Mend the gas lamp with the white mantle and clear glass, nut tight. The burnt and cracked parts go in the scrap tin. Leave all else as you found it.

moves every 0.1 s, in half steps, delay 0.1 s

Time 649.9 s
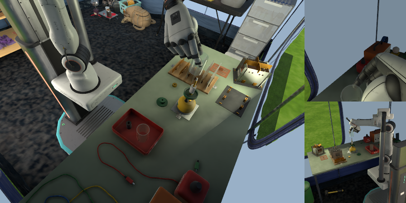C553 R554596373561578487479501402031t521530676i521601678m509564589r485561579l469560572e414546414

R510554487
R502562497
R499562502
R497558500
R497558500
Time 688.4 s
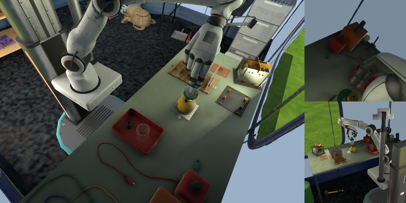C553 R557615372500600500451500413060t521525676i533607678m509607677r486558591l469556583e466562410

Rr500500503l501500502
R496496499l501500502
Rr500499502
R498494499
hold
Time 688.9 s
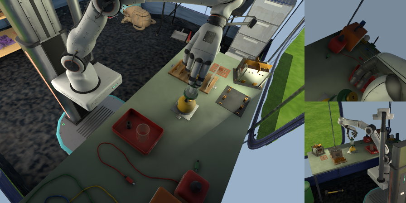C553 R557615371500600500451500413060t521525676i533607678m509607677r486557594l470556585e466562410

R496494499
R496486499
R493472500498500499500
R478454506496498495500
R459442512494496488500
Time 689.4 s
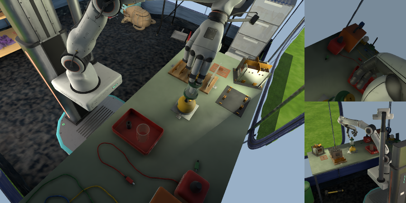C553 R555609372502600499451500413060t521525676i533607678m509607677r486557594l470556585e463560410

R442442514492494481500
R432450514488492479500
R428454516487492478500
R427458518488492476500
R424462518490490477500
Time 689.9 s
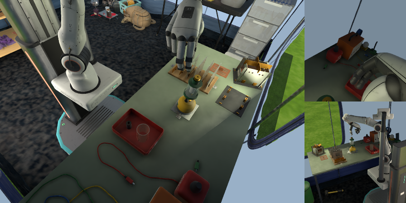C553 R539596376523597489458500409060t521525676i533607678m509607677r486557594l470556585e431547414

R428468516490492477500
R443474513491494478500
R468488506495494486500
R492502501496496495500
R501508498498500499500
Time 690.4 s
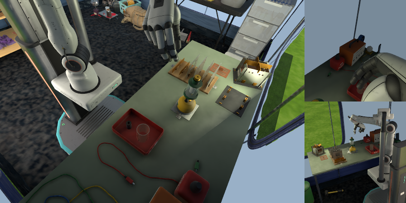C553 R528591378540591485464500407060t521525676i533607678m509607677r486557594l470556585e408546413

hold
hold
hold
hold
hold
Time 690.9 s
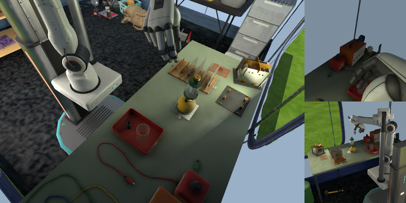C553 R528591378539591484464500407060t521525676i533607678m509607677r486557594l470556585e408546413

hold
hold
hold
hold
hold
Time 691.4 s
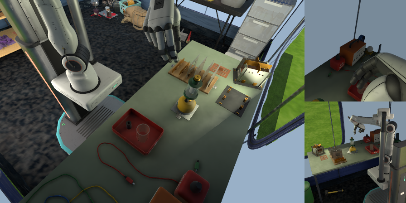C553 R528591378539591484464500407060t521525676i533607678m509607677r486557594l470556585e408546413

done
